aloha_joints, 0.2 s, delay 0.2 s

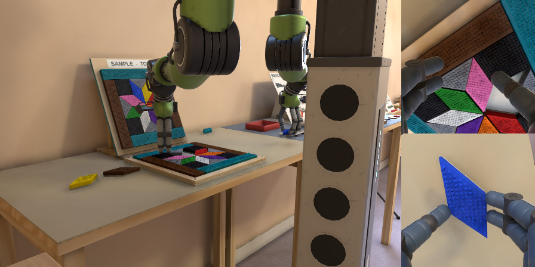R joints 83 -12 99 34 -63 120, 177 -558 54, -1 0 -100, -85 53 0, 37, tips 0 -28 145, 12 26 147, -12 26 147. L joints -39 -2 91 10 -49 164, 406 -66 62, 0 0 -100, 63 -78 0, 52, tips 0 35 145, 12 -34 147, -12 -35 147. Torso joints 816. Base. Camera -226 751 303, 51 -84 -20, -85 -52 0
[-0.686, -0.042, 1.583, 0.179, -0.862, 2.864, 0.41, 0.000, 0.035, 0.145, 0.012, -0.034, 0.147, -0.012, -0.035, 0.147, 1.446, -0.208, 1.723, 0.587, -1.103, 2.092, 0.29, 0.000, -0.028, 0.145, 0.012, 0.026, 0.147, -0.012, 0.026, 0.147, 0.816, 0.000, 0.000, 0.000]

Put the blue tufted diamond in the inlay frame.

[-0.386, -0.114, 1.659, 0.161, -0.864, 2.892, 0.41, 0.000, 0.035, 0.146, 0.012, -0.035, 0.147, -0.012, -0.034, 0.147, 1.157, -0.297, 1.803, 0.685, -1.360, 1.726, 0.18, 0.000, -0.019, 0.143, 0.012, 0.020, 0.144, -0.012, 0.019, 0.144, 0.816, 0.000, 0.000, 0.000]
